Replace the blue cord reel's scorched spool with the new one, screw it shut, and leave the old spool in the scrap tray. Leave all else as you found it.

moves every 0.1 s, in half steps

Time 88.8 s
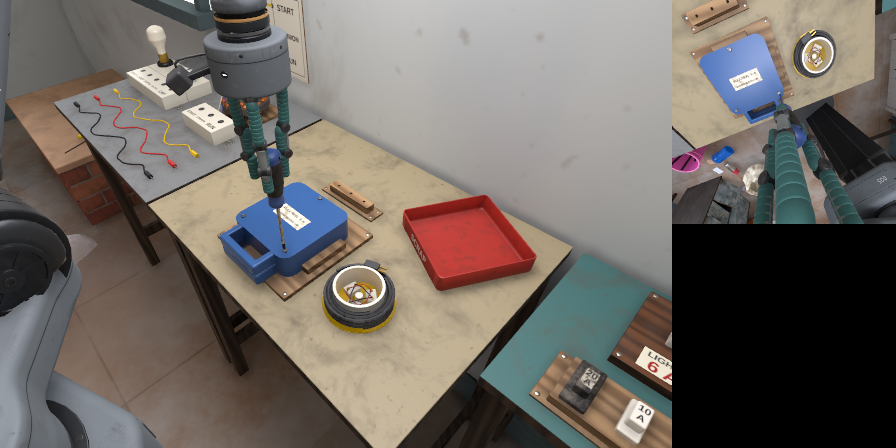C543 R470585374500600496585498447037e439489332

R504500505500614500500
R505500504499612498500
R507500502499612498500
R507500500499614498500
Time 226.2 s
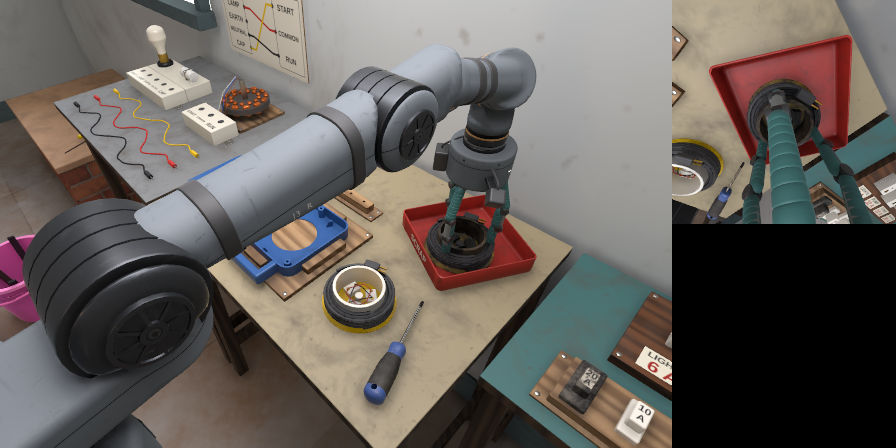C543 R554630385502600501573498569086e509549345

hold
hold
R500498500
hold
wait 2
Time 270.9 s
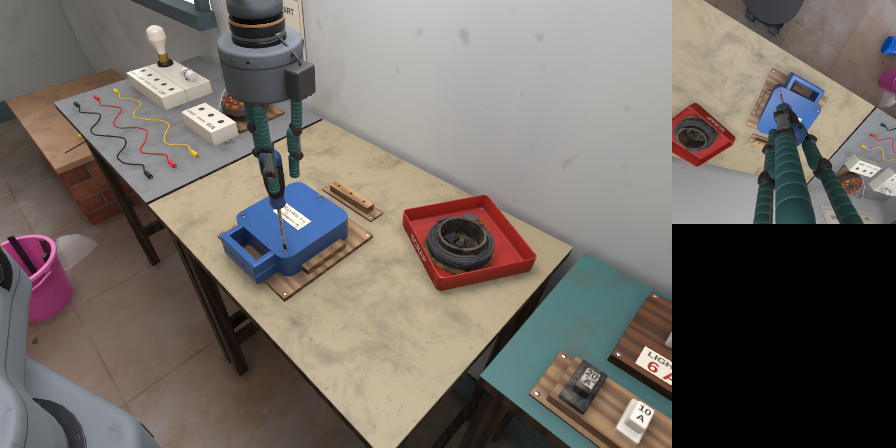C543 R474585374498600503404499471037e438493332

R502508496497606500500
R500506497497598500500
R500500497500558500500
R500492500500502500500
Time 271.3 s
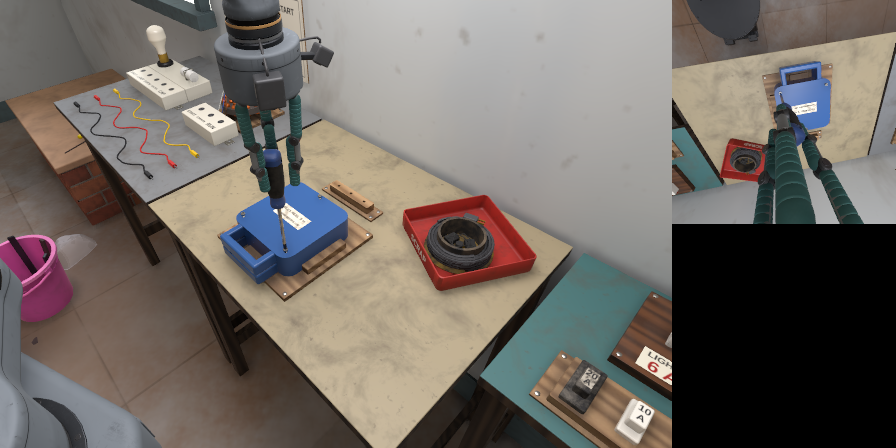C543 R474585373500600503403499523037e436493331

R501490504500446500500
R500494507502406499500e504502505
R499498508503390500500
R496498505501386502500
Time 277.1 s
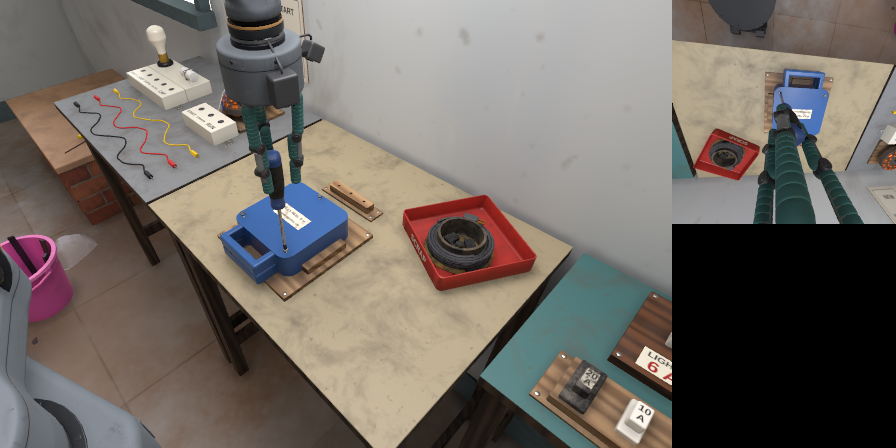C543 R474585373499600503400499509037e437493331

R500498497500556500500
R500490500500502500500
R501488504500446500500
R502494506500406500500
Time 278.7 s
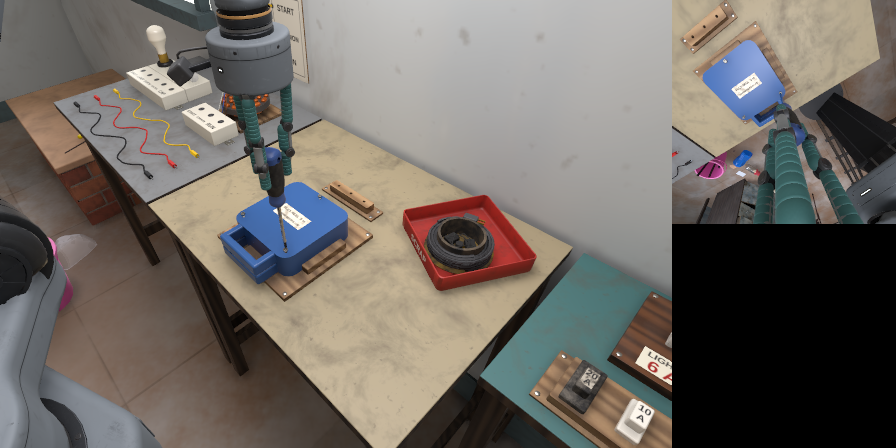C543 R470584375500600498586499448037e438490333

R498498494501386502500
R500500493501386502500
R500500493500386500500
R501500494500386500500e497496492
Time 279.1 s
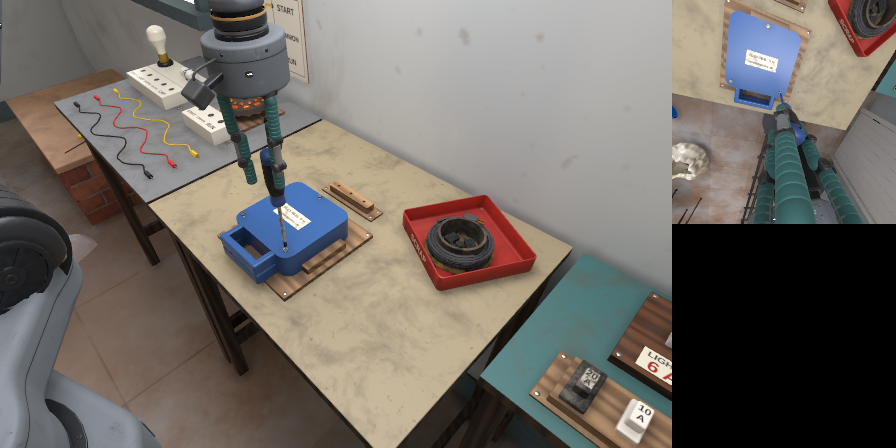C543 R470584373502600498595499530037e438488331

R502500493500384500500
R504500495500386500500
R506498495500386500500
R506500495500394500500
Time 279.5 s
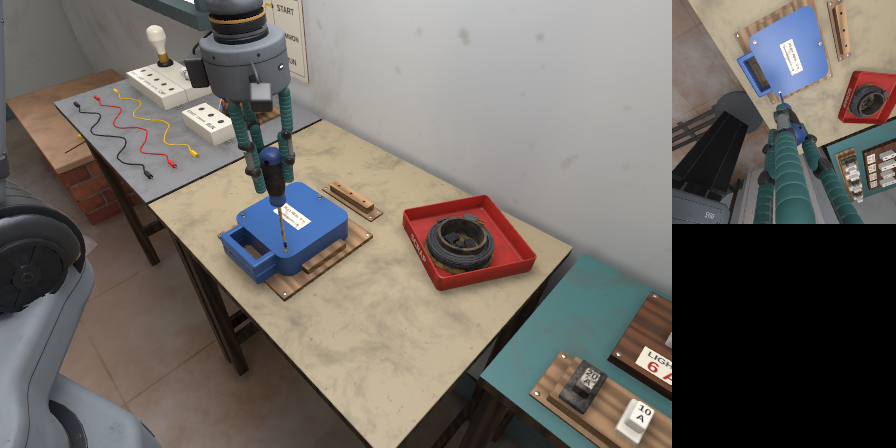C543 R471584372503600500540499592037e439487328

R503504498500432500500
R500508500500476500500
R500508500
R500508500
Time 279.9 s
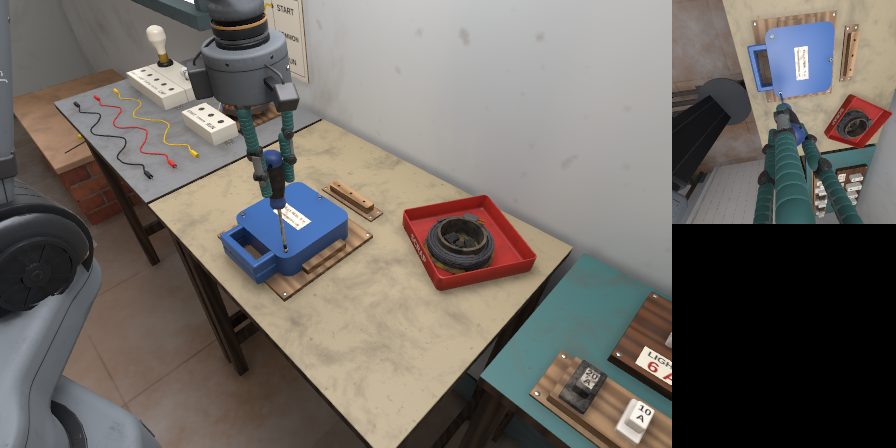C543 R471585372503600501521499598037e440486328

R500504500500500500500
hold
hold
hold
hold
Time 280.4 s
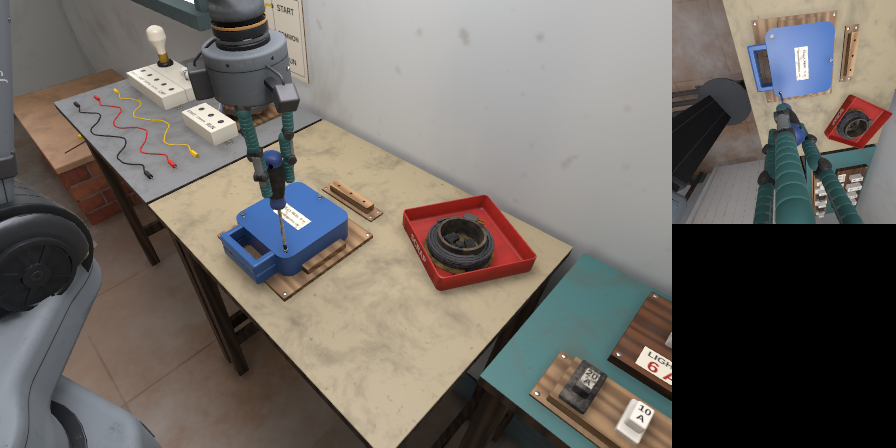C543 R471585372503600501521499598037e440486328

hold
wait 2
R498504501500544500500
R497506502500590500500
R495506504500608500500
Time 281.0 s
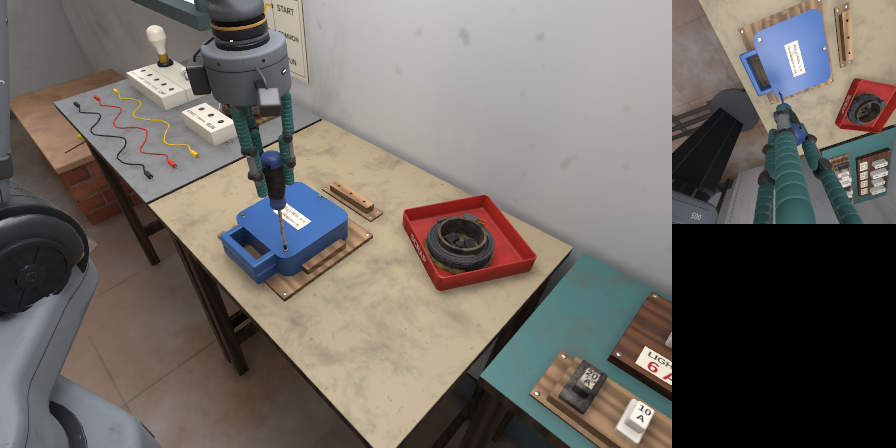C543 R471585372503600500550499586037e439487329

R496506505500608500500
R498506507500608500500
R499506508500608500500e493514515
R499506508500608500500
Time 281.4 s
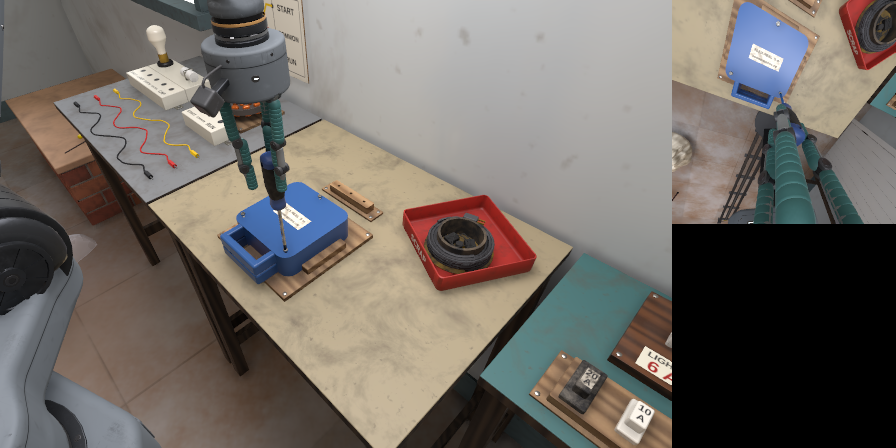C543 R470585373501600498597499524037e438489332

R500506507499606498500
R502506506500608500500
R505506506500608500500
R504506505500606500500
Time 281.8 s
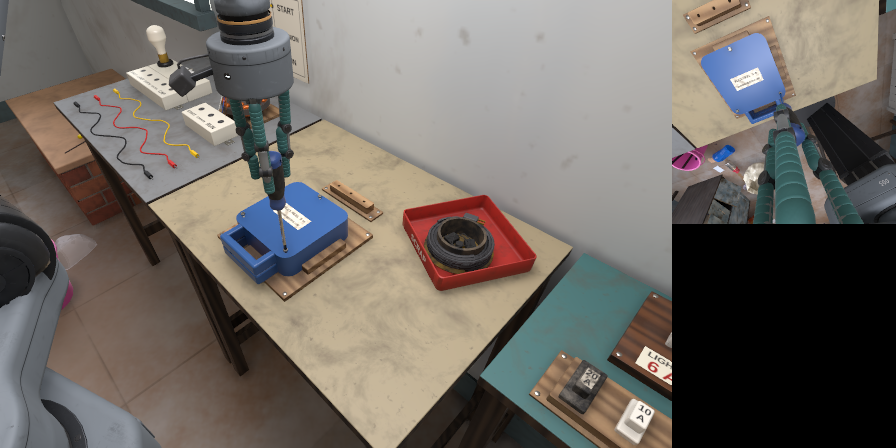C543 R471585375499600497585499448037e439491334

R505506504499608498500
R505506504499608498500
R507506502499608498500
R508506501500608500500
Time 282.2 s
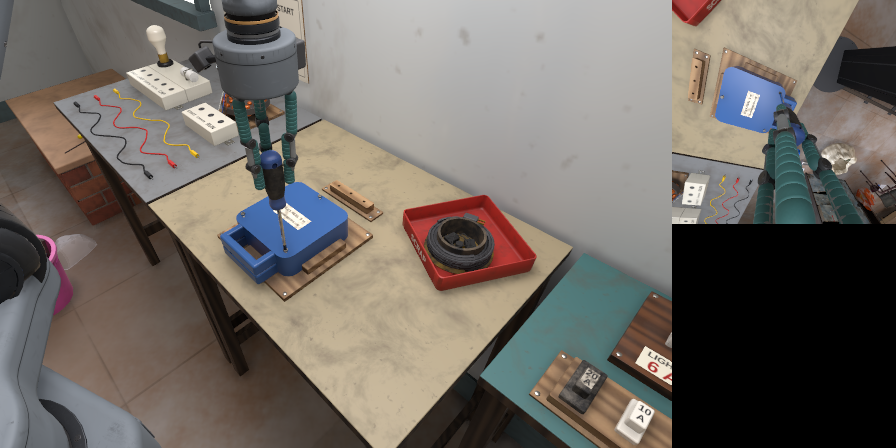C543 R472585375497600498523499403037e439492334

R507506500499610498500
R507506500499610498500
R506506498499608498500
R505506496499608498500
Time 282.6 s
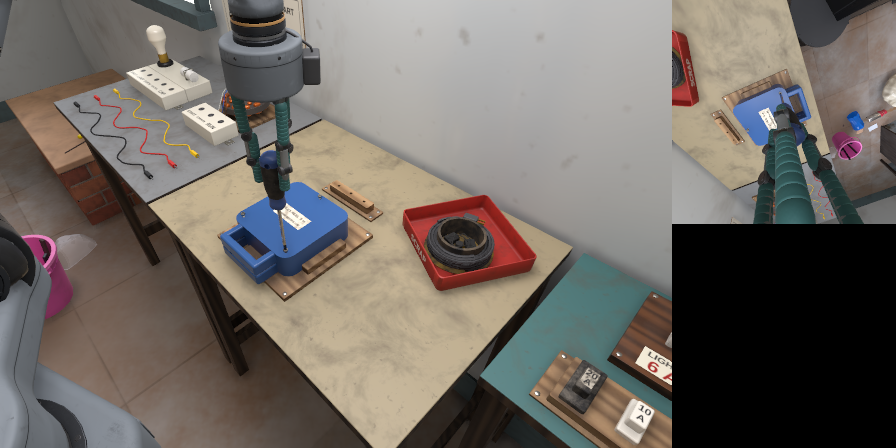C543 R473585375497600501446499416037e439493333

R505506496499608498500e488508494
R504506495499608498500
R501506494499608498500
R501506494499608498500
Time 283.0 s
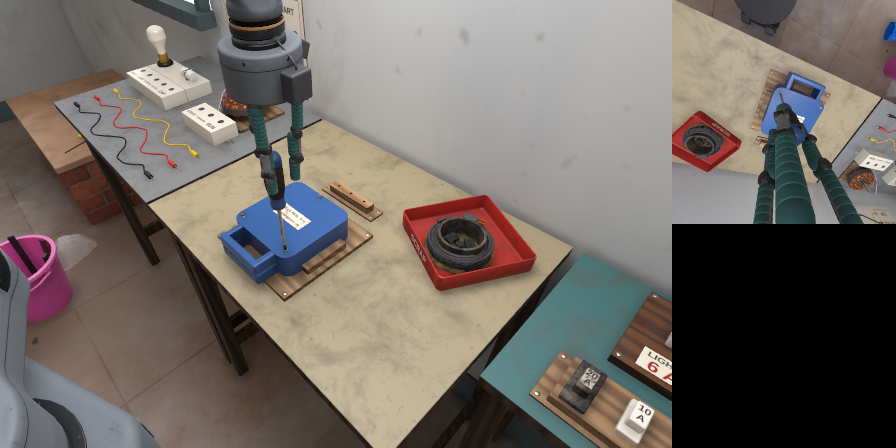C543 R474585374499600503402499480037e437493332

R502506496498598501500
R502498499498554501500
R500490503500502500500
R498488504502448499500
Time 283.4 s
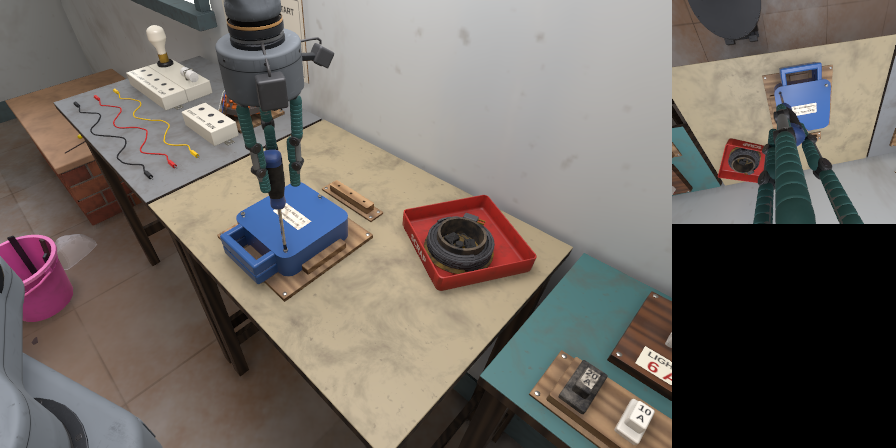C543 R474585374499600503402499520037e436493331

R501494504502408499500
R499498506500390500500
R500500507501386502500
R496500505501386502500
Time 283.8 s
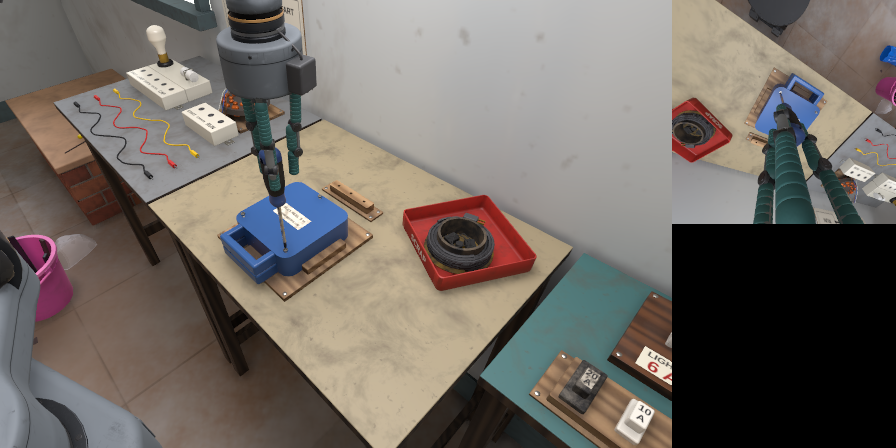C543 R474584375498600502416499446037e438492332

R494500505501386502500
R492500503502386499500e496502505
R494500502503388500500
R493500500501386502500
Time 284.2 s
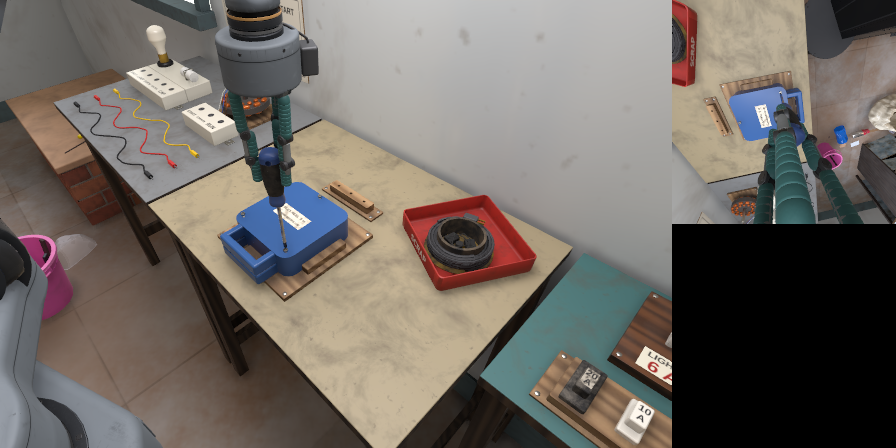C543 R472584375498600500485499401037e438492333

R494500499500386500500
R494500499500386500500
R493498498501388502500
R495500494501386502500
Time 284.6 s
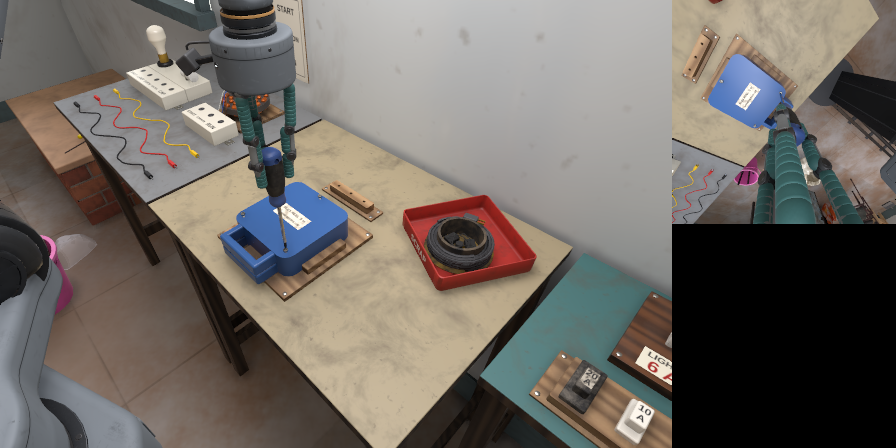C543 R471584375499600498564499424037e438491333

R497500492500384500500
R498500494500384500500
R498500494500386500500
R500500493501386502500
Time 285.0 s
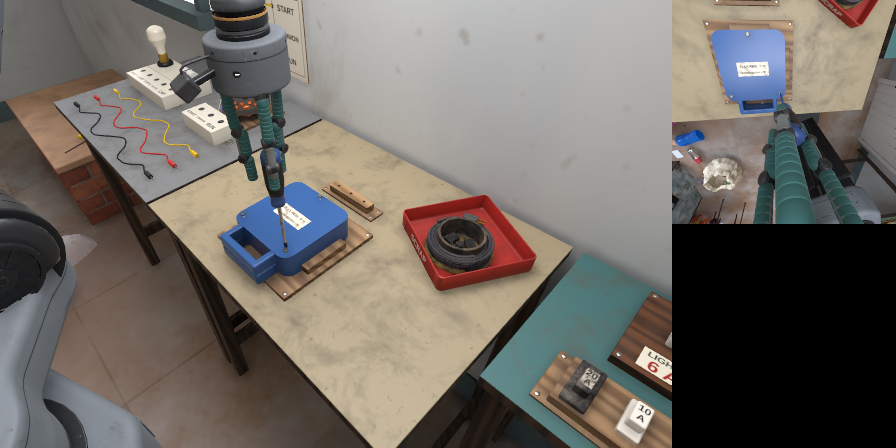C543 R470584374502600498600498500037e438489331

R501498492501388502500
R504498492500388500500e499496491
R504500495500386500500
R502500496500386500500
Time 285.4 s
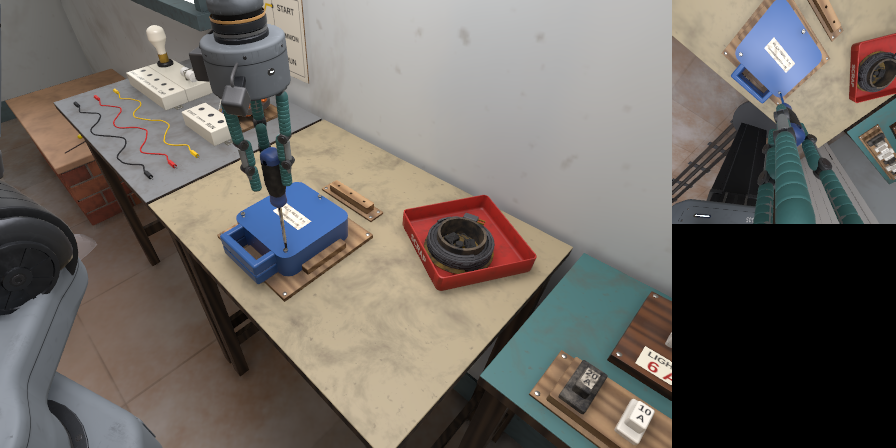C543 R471584372503600499566499575037e438487329

R506500498500394500500
R506504498500432500500
R502508499
R500508500500496500500
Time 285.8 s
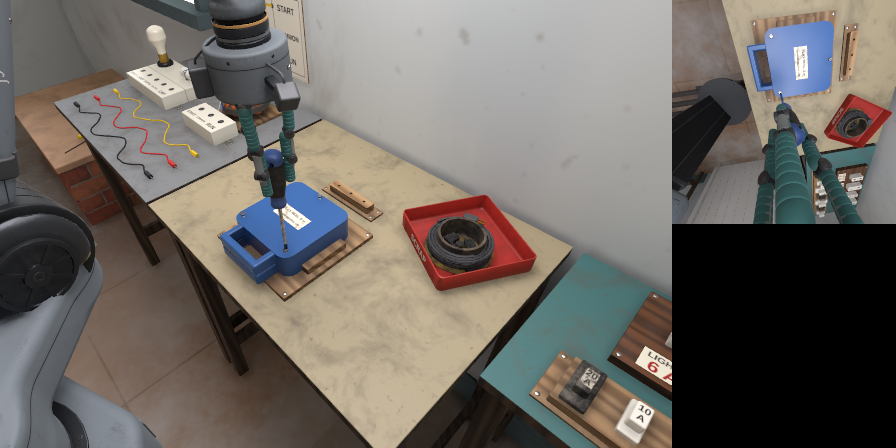C543 R472585372503600501521499598037e440486328

R500508500
hold
hold
R500504500
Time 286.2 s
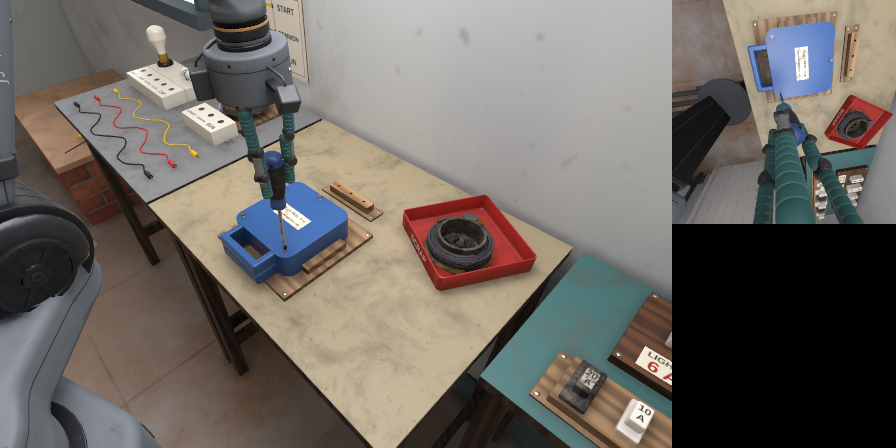C543 R472586372502600501521499598037e440486328

hold
hold
hold
hold
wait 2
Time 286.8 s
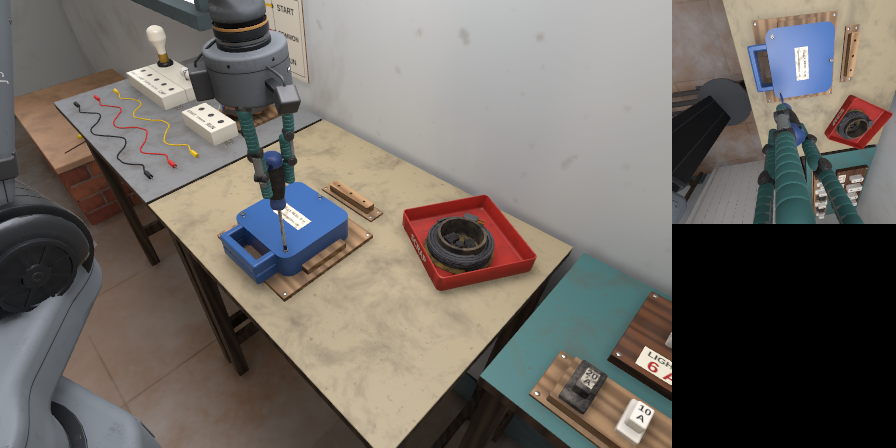C543 R472586372503600501521499598037e440486328

R498504501500544500500
R495506504500590500500
R494506505499606498500
R495506506499606498500
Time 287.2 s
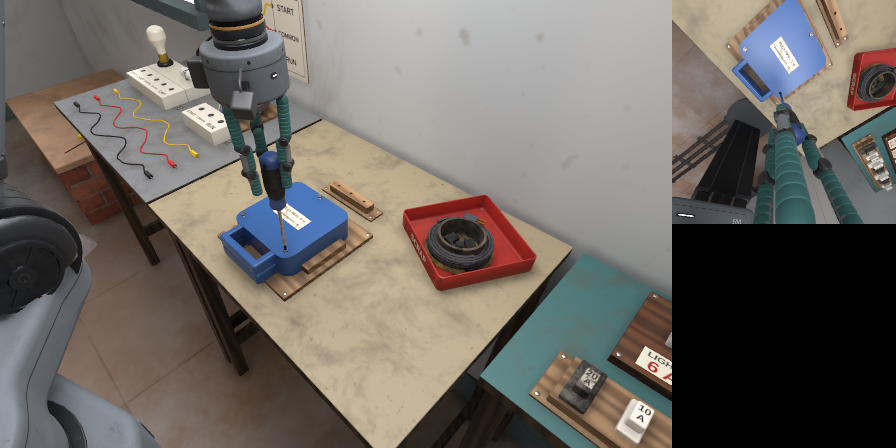C543 R470586372503600499573498568037e439487329

R498506507500608500500
R499506506500608500500
R500506507500608500500
R502506506500608500500
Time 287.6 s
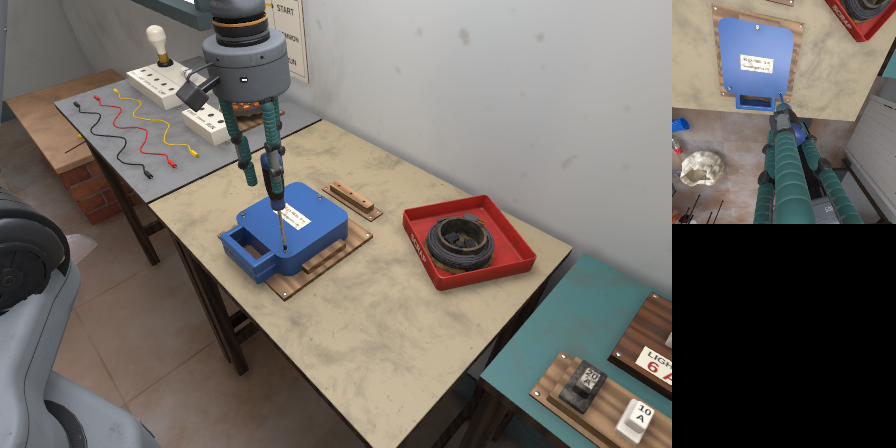C543 R470586374501600497600499495037e439489332

R502506506500608500500
R504506505500606500500e496512508
R504506505499608498500
R504506505499608498500
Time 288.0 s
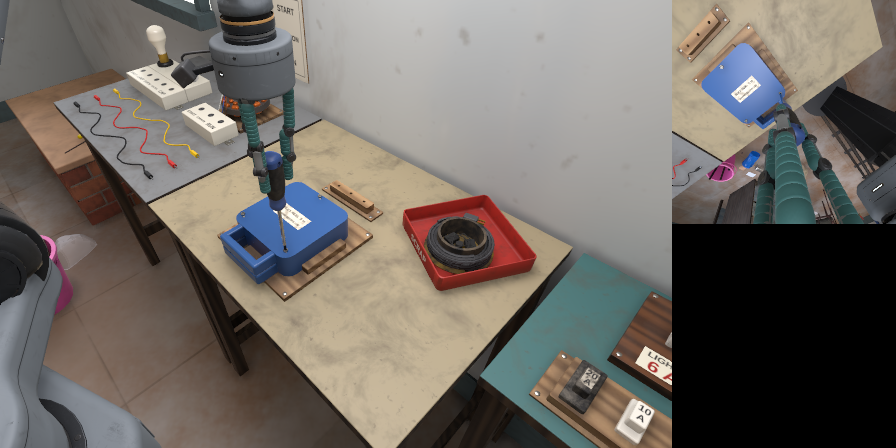C543 R471586375499600497566499425037e439491334

R505506504499608498500
R507506502500608500500
R508506501500608500500
R507506500499608498500
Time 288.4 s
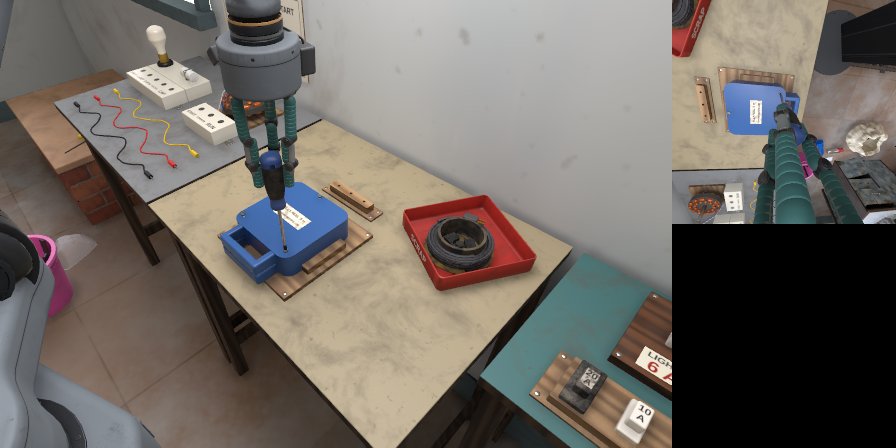C543 R472586375497600499493499400037e439492334

R504506499499608498500
R506506498499608498500
R505506496499608498500
R505506496500608500500
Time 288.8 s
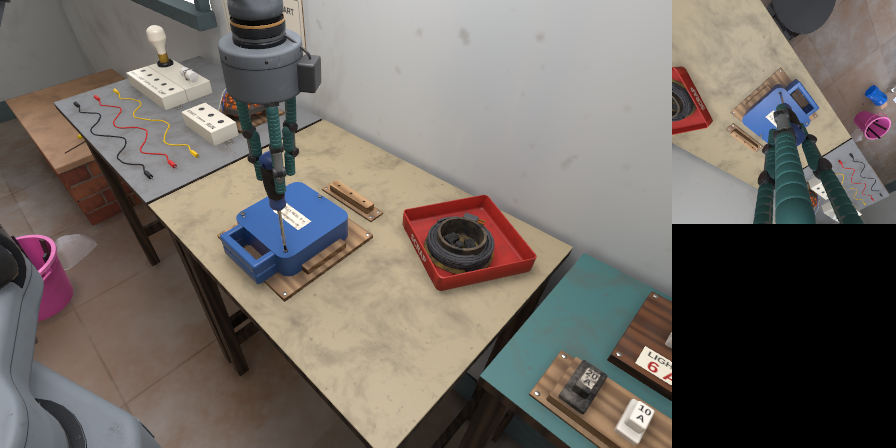C543 R473586375498600501424499435037e439493333

R504506495500608500500
R502506496497608500500
R500506497497608500500
R499506496499598498500e486510495
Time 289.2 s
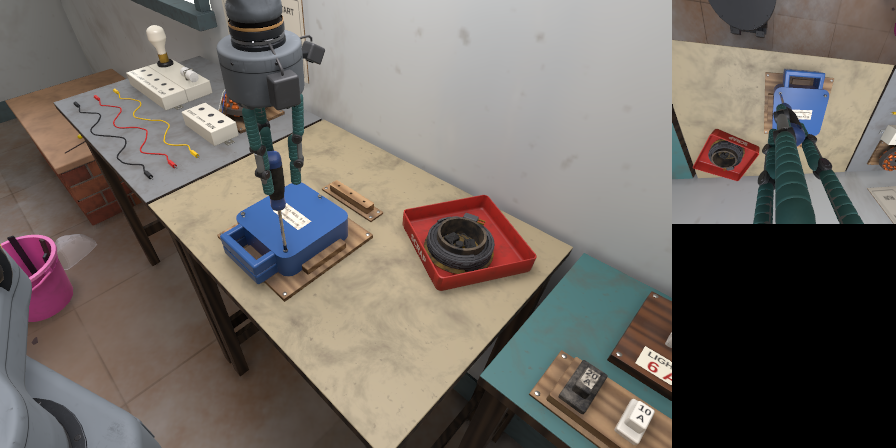C543 R474586373499600502400499509037e437493332

R499498496500556500500
R500490500500502500500
R501490504500448500500
R500494507500408500500
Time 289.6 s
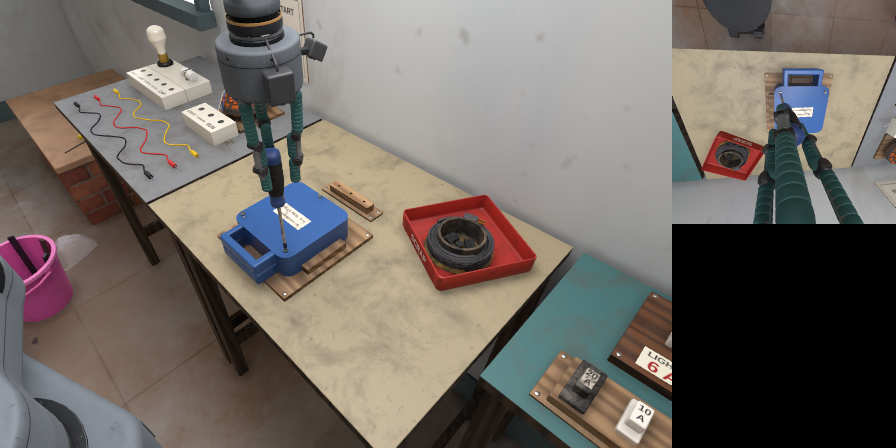C543 R474584374499600502400499497037e436493331

R499498506501390502500
R498500507501386502500
R496500505503386500500
R496500505503386500500
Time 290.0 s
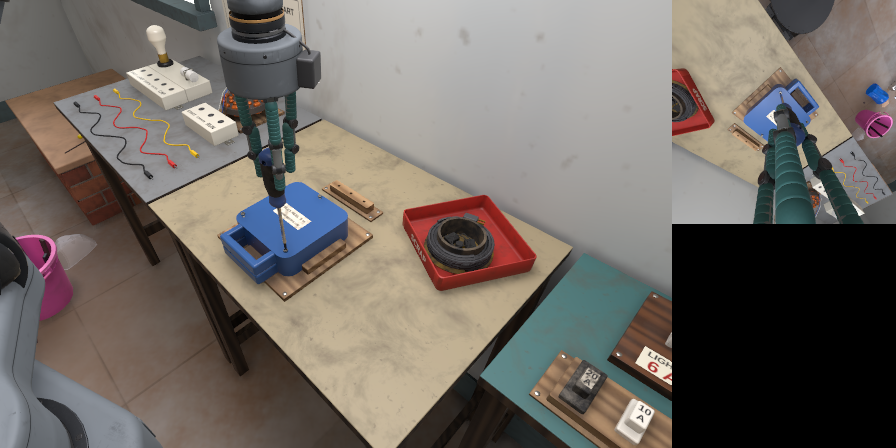C543 R473584375498600501437499423037e438493333

R495500504501386502500
R494500502500386500500
R493500500501388502500
R492498499501386502500
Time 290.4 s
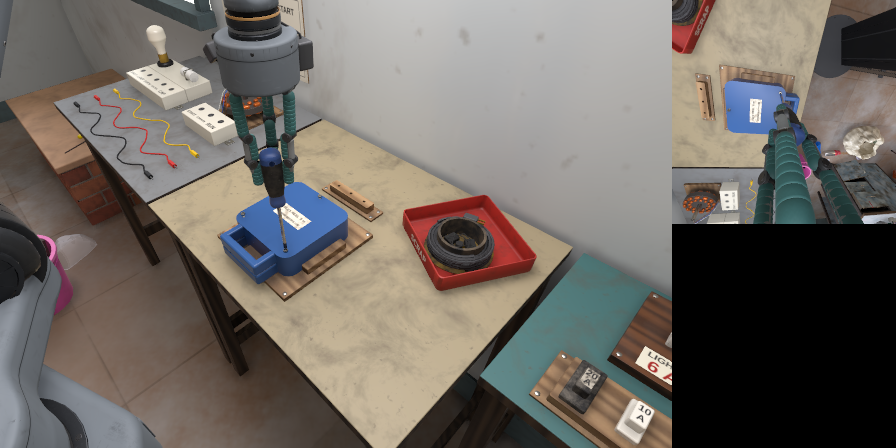C543 R472584375498600498517499401037e439491334

R493498498503388500500
R495500496500386500500e492496499
R495500496500386500500
R494500495500384500500
